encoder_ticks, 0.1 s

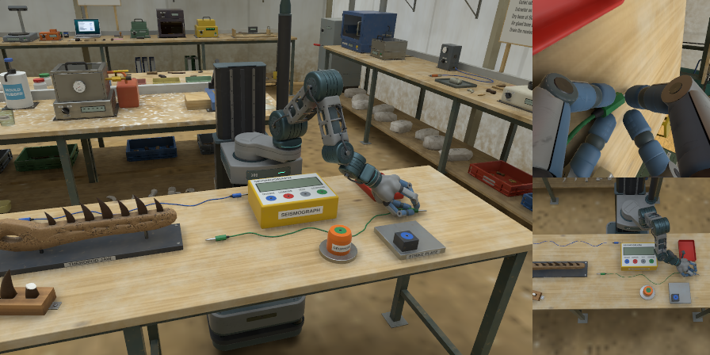R joints -42 27 39 123 -47 -15 -11, 531 449 26, 25 79 -56, 79 16 59, 18, tips 0 -21 156, 18 0 156, 0 16 156, -21 0 156. Torso joints 577. Base. Camera 1512 -336 695, -86 24 -44, 26 97 1
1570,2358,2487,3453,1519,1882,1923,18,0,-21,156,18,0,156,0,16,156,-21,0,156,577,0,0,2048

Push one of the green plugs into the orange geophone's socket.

1570,2358,2490,3452,1519,1882,1922,0,0,12,133,-28,0,115,0,-31,114,26,0,117,577,0,0,2048
